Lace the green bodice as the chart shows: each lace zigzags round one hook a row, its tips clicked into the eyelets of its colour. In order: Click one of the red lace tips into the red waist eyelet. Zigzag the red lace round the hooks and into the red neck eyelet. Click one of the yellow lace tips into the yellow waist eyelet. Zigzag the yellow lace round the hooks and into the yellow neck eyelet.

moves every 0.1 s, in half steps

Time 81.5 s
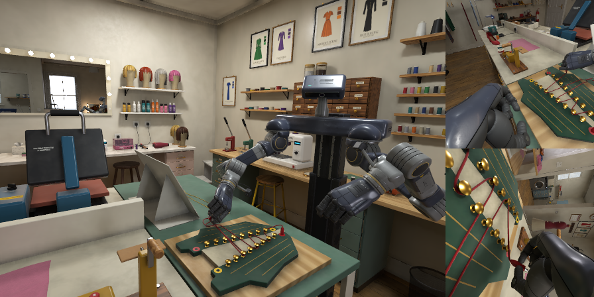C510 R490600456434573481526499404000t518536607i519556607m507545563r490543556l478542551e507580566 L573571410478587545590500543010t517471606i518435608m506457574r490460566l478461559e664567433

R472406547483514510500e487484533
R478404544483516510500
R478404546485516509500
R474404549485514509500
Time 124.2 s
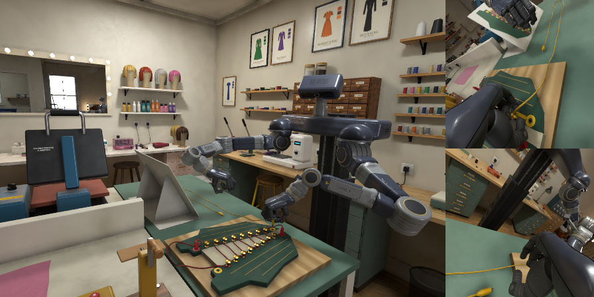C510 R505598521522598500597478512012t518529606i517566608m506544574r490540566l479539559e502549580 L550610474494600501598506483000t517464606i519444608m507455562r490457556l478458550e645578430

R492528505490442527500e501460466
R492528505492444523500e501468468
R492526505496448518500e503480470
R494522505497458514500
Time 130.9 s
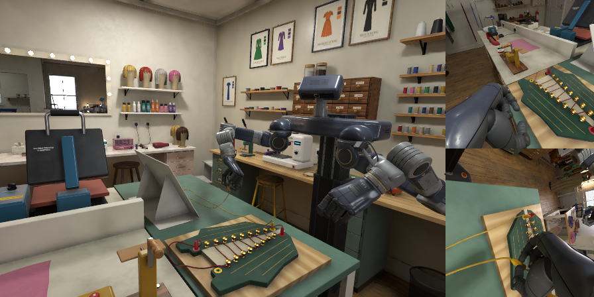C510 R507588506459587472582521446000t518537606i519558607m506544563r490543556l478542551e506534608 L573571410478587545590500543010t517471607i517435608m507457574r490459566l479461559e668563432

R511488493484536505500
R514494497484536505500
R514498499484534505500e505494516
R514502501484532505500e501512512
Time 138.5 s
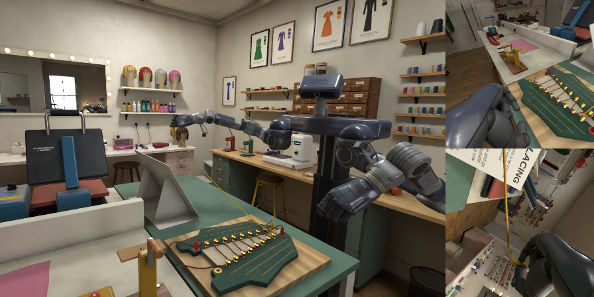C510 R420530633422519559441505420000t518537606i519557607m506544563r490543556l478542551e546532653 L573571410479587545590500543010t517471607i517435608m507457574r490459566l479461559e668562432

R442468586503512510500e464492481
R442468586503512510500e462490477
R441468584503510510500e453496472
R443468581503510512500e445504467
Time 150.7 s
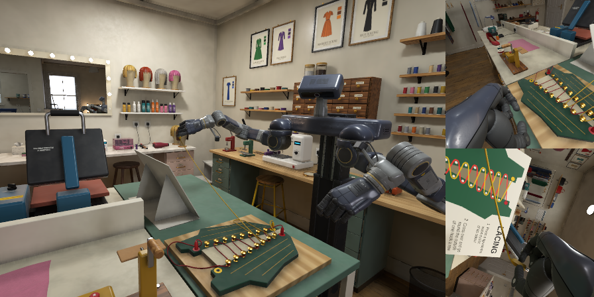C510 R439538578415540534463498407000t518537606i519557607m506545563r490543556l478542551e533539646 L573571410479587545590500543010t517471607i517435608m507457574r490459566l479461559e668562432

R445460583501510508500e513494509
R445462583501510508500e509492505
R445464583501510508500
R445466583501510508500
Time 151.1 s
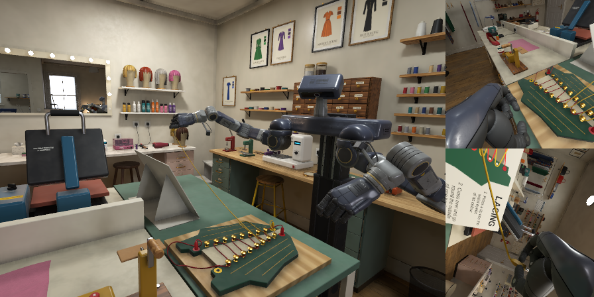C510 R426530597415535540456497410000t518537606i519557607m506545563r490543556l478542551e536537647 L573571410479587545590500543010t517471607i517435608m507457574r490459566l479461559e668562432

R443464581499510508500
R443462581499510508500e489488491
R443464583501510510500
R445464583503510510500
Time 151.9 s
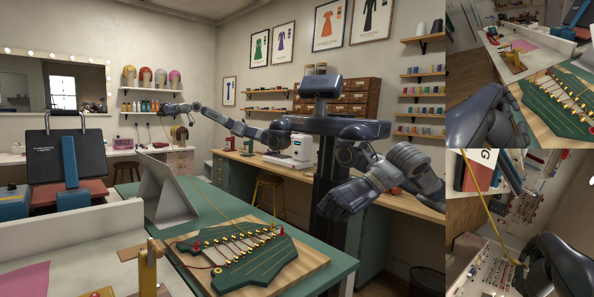C510 R401514632419526553443491418000t518537606i519557607m506545563r490543556l478542551e526533639 L573571410479587545590500543010t517471607i517435608m507457574r490459566l479461559e668562432

R467474551501504506500
R474478541
R481480532
R490488519
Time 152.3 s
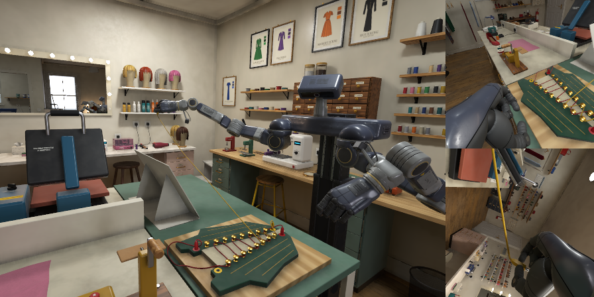C510 R395511640419524554443490419000t518537606i519558607m506545563r490543556l478542551e520531632 L573571410479587545590500543010t517471607i517435608m507457574r490459566l479461559e668562432

hold
hold
hold
hold
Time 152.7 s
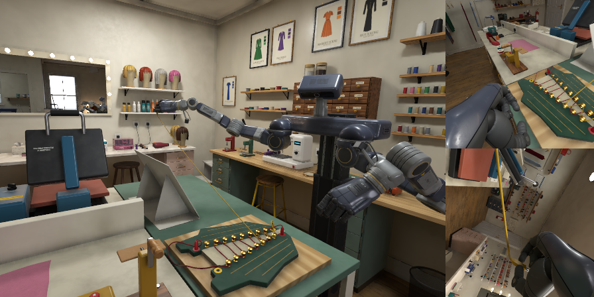C510 R395510641419524554442490419000t518537606i519558607m506545563r490543556l478542551e519531631 L573571410479587545590500543010t517471607i517435608m507457574r490459566l479461559e668562432

hold
hold
hold
hold
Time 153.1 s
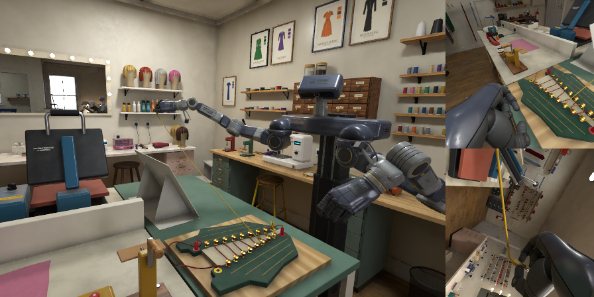C510 R395510641419524554442490419000t518537606i519558607m506545563r490543556l478542551e519531631 L573571410479587545590500543010t517471607i517435608m507457574r490459566l479461559e668562432

hold
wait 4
R506500495
R514508477500498498500
R524520454500494496500
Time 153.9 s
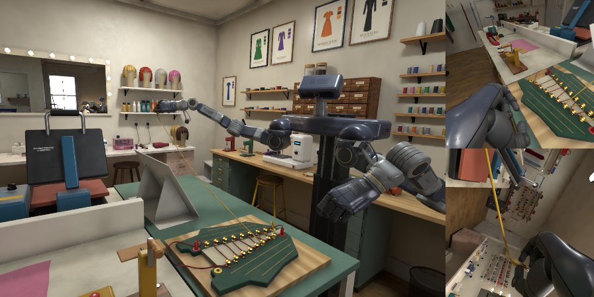C510 R395511640419524554443490419000t518537606i519558607m506545563r490543556l478542551e521532633 L573571410479587545590500543010t517471607i517435608m507457574r490459566l479461559e668562432

R534530431499492494500e527510532
R541538416499492494500e529508532
R544540410499492494500e522508524
R544540410499492494500e516508517
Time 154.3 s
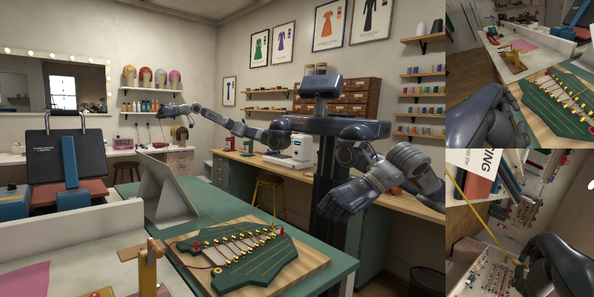C510 R404519621417528549447493415000t518537606i519558607m506545563r490543556l478542551e527534640 L573571410479587545590500543010t517471607i517435608m507457574r490459566l479461559e668562432

R546540411499492494500e515504515
R551542415499492492500
R555542417497490490500
R557540421497488490500
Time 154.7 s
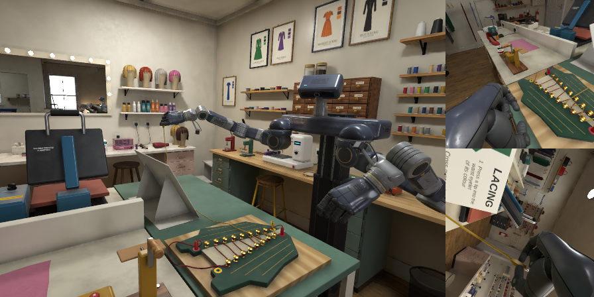C510 R414529601416532543453495412000t518537606i519558607m506545563r490543556l478542551e530536643 L573571410479587545590500543010t517471607i517435608m507457574r490459566l479461559e668562432

R559540422499486490500e507506505
R561540422499486490500e507504505
R561540424499486490500e500506500
R561540424499488490500
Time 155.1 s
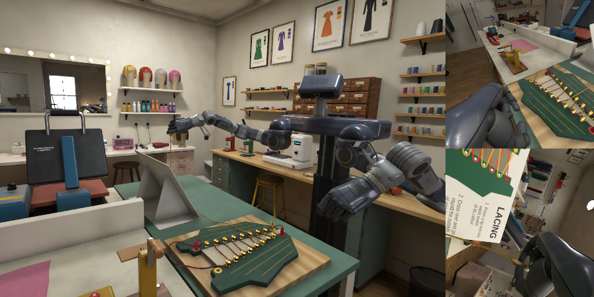C510 R427538583414539534462498408000t518537606i519558607m506545563r490543556l478542551e531538644 L573571410479587545590500543010t517471607i517435608m507457574r490459566l479461559e668562432

R563542424499488490500
R563542424499488490500
R561540424499488490500e483508486
R559540422499490492500e478506484
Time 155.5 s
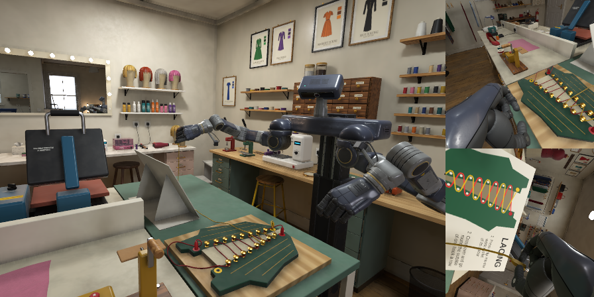C510 R441548566415545527470500405000t518537606i519558607m506545563r490543556l478542551e529542643 L573571410479587545590500543010t517471607i517435608m507457574r490459566l479461559e668562432

R559538420499490492500e472510476
R559538418499488490500e467510471
R557538419499488490500e465506467
R557536419499486490500
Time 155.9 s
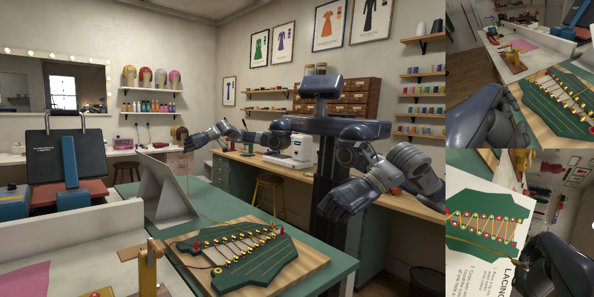C510 R454557547416550519478501402000t518537606i519558607m506545563r490543556l478542551e523543637 L573571410479587545590500543010t517471607i517435608m507457574r490459566l479461559e668562432

R557536419499484488500
R555534417499484488500
R553534415499486488500e459508442
R551534415499486488500e460506439
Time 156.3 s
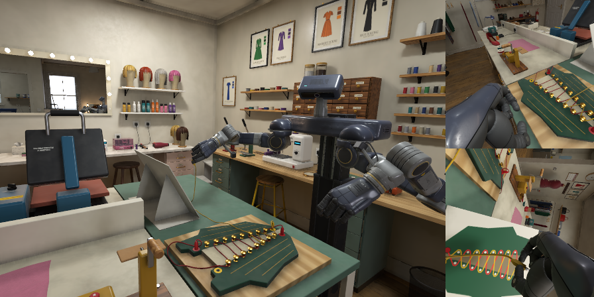C510 R464564531418557510489502401000t518537606i519558607m506545563r490543556l478542551e514546626 L573571410479587545590500543010t517471607i517435608m507457574r490459566l479461559e668562432

R549532415499486490500e464504435
R550530413499486490500
R553532415499486490500
R551536415499486490500
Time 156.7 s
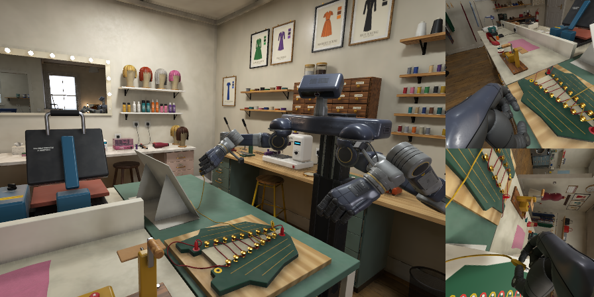C510 R477573508423564501501502400000t518537606i519558607m506545563r490543556l478542551e507548610 L573571410479587545590500543010t517471607i517435608m507457574r490459566l479461559e668562432

R548532413497486490500e479516424
R551532415497484488500e485512423
R551532417499482486500e488514433
R549536421499482486500e494516430
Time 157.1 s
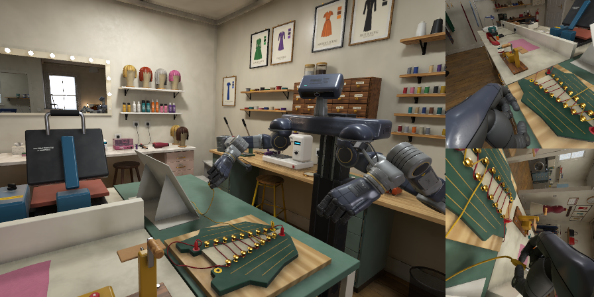C510 R488581488430571492512501401000t518537606i519558607m506545563r490543556l478542551e503551594 L573571410479587545590500543010t517471607i517435608m507457574r490459566l479461559e668562432

R545546426499488492500
R544560430498494498500
R541576440
R538582450
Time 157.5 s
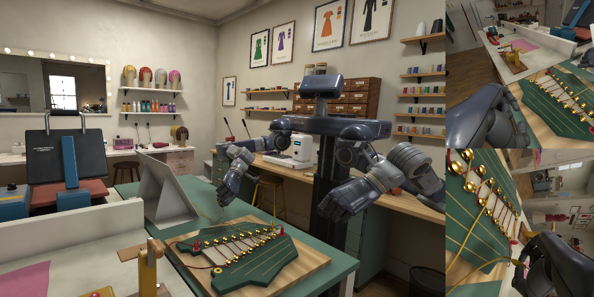C510 R498595472433573488518500402000t518537606i519558607m506545563r490543556l478542551e504559579 L573571410479587545590500543010t517471607i517435608m507457574r490459566l479461559e668562432

R540574450e519540440
R545556444
R549532437
R552514435
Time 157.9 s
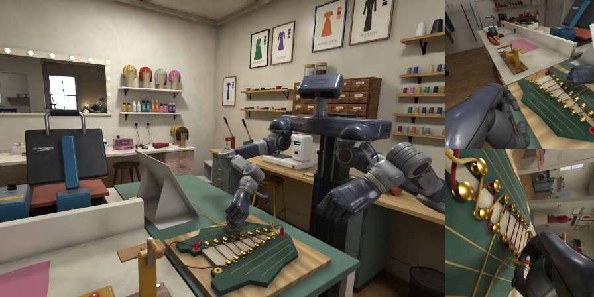C510 R507607459433573488518500402000t518537606i519558607m506545563r490543556l478542551e509566564 L573571410479587545590500543010t517471607i517435608m507457574r490459566l479461559e668562432

R554502433e529496421
R552498431e533490421
R552496431e539492422
R552498433e543494426
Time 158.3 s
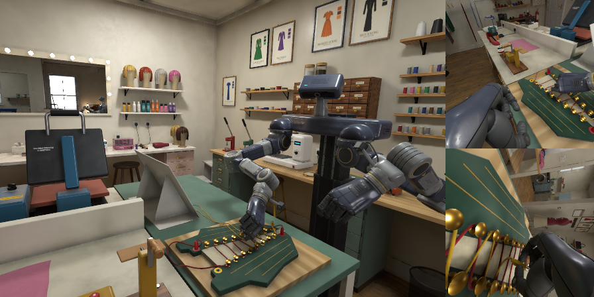C510 R518608445433573488518500402000t518537606i519558607m506545563r490543556l478542551e516565547 L573571410479587545590500543010t517471607i517435608m507457574r490459566l479461559e668562432

R548500435e546492432
R543506442
R538510452
R531512465
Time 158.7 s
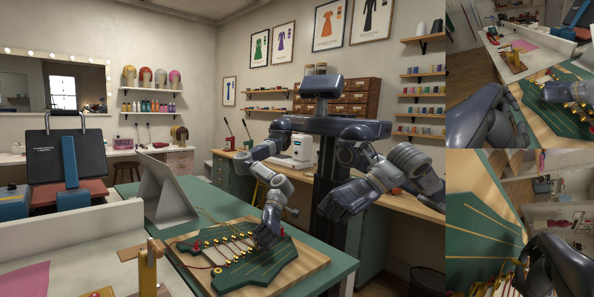C510 R529610430433573488518500402000t518537606i519558607m506545563r490543556l478542551e526564533 L573571410478587545590500543010t517471607i517435608m507457574r490459566l479461559e668562432

R516506480
hold
hold
hold
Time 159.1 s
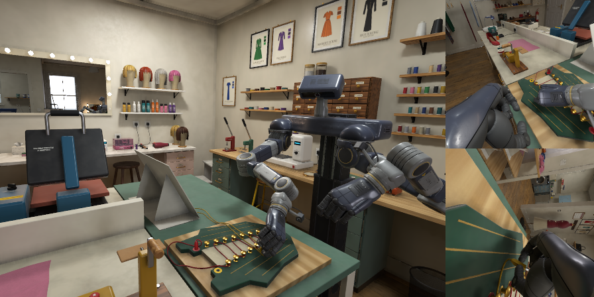C510 R531611427433573487518500402000t518537606i519558607m506545563r490543556l478542551e529565531 L573571410478587545590500543010t517471607i517435608m507457574r490459566l479461559e668562432

hold
hold
R500498504
R499498506
hold
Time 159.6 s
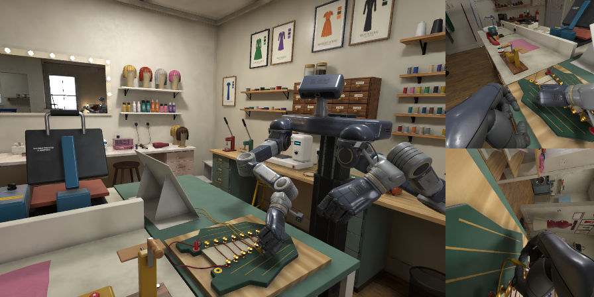C510 R530611427433573487518500402000t518537606i519558607m506545563r490543556l478542551e529565531 L573571410478587545590500543010t517471607i517435608m507457574r490459566l479461559e668562432

hold
hold
R482500498
R459502496
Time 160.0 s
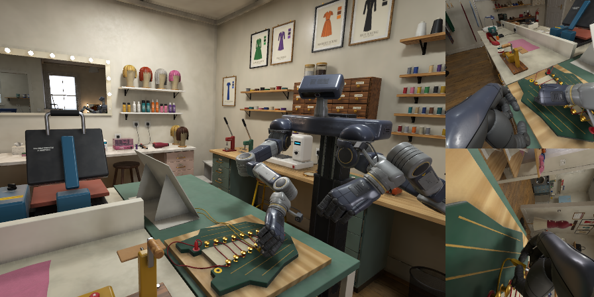C510 R529611427433573487518500402000t518537606i519558607m506545563r490543556l478542551e529565531 L573571410478587545590500543010t517471607i517435608m507457574r490459566l479461559e668562432

R452498502
R455492514500500500500t502521486i504481487
R459484532e470490525
R464482547
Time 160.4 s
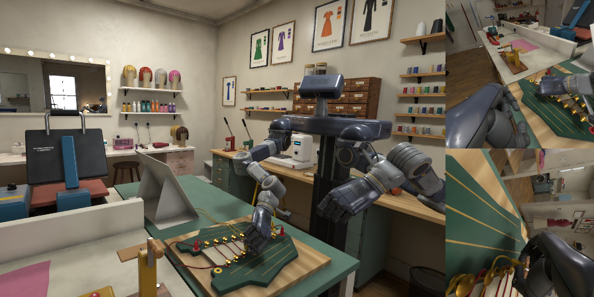C510 R519610429433573488518500402000t518537606i519558607m506545563r490543556l478542551e524564536 L573571410478587545590500543010t517471607i517435608m507457574r490459566l479461559e668562432

R460486564
R452494573
R449496577
R451494577e462502572
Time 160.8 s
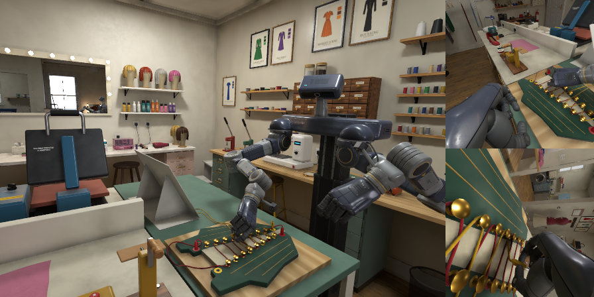C510 R508608444433573487518500402000t518538606i519558607m506545563r490543556l478542551e514566551 L573571410478587545590500543010t517471607i517435608m507457574r490459566l479461559e668562432

R449484577e464490572
R449470575e469486573
R452448571496504502500e474482569
R458432566492506505500e478476566
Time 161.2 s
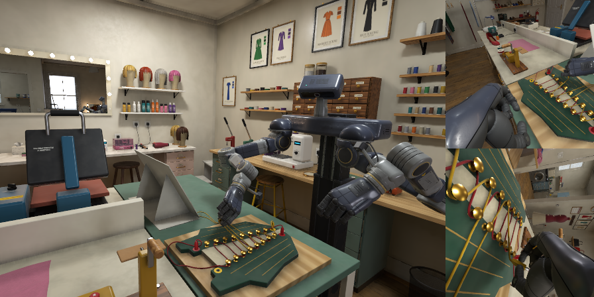C510 R497601460432572487517498402000t518538606i519558607m506545563r490543556l478542551e507563568 L573571410478587545590500543010t517471607i517435608m507457574r490459566l479461559e668562432

R462422564487510509500
R464418564483514512500
R464418564483514512500
R462420566485512509500
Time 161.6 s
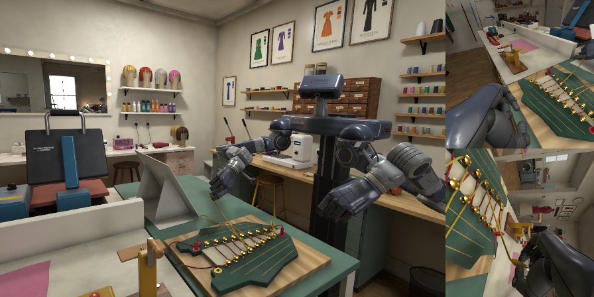C510 R489583474426565485510488401000t518538606i519558607m506545563r490543556l478542551e504561582 L573571410478587545590500543010t517471607i517435608m507457574r490459566l479461559e668562432

R460424568487510507500e497476560
R460426568489508507500
R460424570491508507500
R460424570492508505500
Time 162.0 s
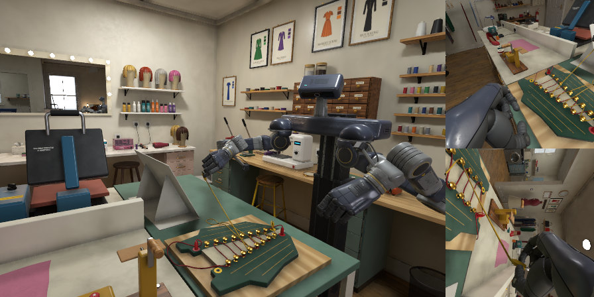C510 R481569486422560484505480402000t518538606i519558607m506545563r490543556l478542551e504556597 L573571410478587545590500543010t517471607i517435608m507457574r490459566l479461559e668562432

R458426570492506505500e510464565
R458426570493504507500e514468565
R458426570492506505500e517470559
R460424570492506505500
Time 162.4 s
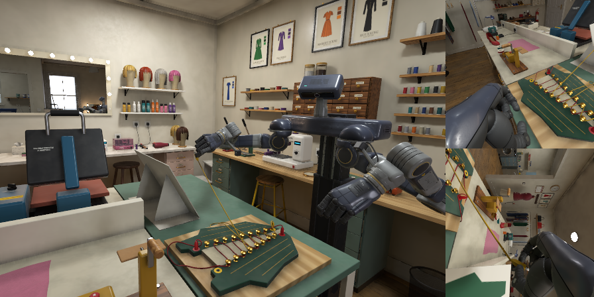C510 R470550503419556484501473404000t518538606i519558607m506545563r490543556l478542551e507549611 L573571410478587545590500543010t517471607i517435608m507457574r490459566l479461559e668562432

R458426572492506505500
R456428572490506505500
R456430572491508507500
R456432572493508507500e526480542 Le500500498
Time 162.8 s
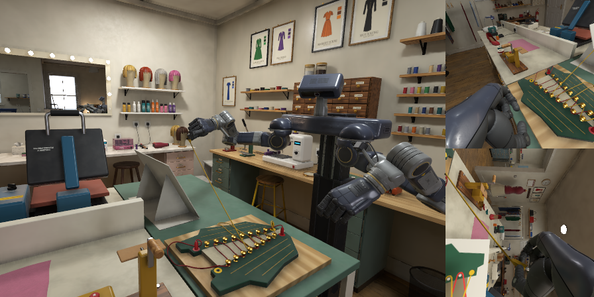C510 R461536517416552484498468405000t518538606i519558607m506545563r490543556l478542551e512544623 L573571410478587545590500543010t517471607i517435608m507457574r490459566l479461559e668562432

R453434575490506505500e526480540 Le500500498
R453436577490506505500
R451438577491506507500
R449440577491506507500
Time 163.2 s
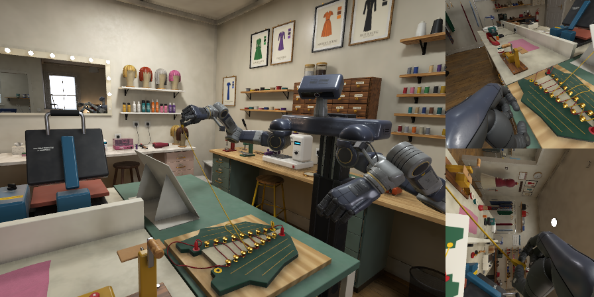C510 R449519535413547485494461408000t518538606i519558607m506545563r490543556l478542551e518541631 L573571410478587545590500543010t517471607i517435608m507457574r490459566l479461559e668562432

R449442577491506507500e516494519
R449442577491508507500
R449444579491508507500t503520486i504480485
R451444579491506507500
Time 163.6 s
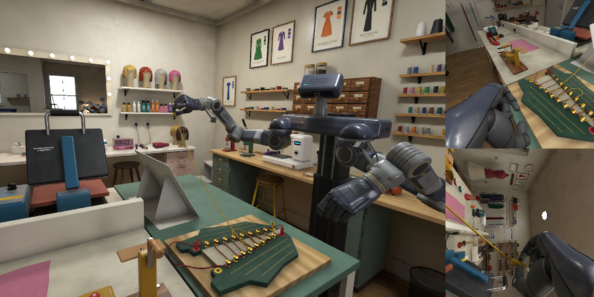C510 R439508550410542487492455411000t518538606i519558607m506545563r490543556l478542551e520541634 L573571410478587545590500543010t517471607i517435608m507457574r490459566l479461559e668562432

R451444577491508507500
R452446571490508505500e495488492
R461454558494504505500e493484491
R472460547496502504500e491486489
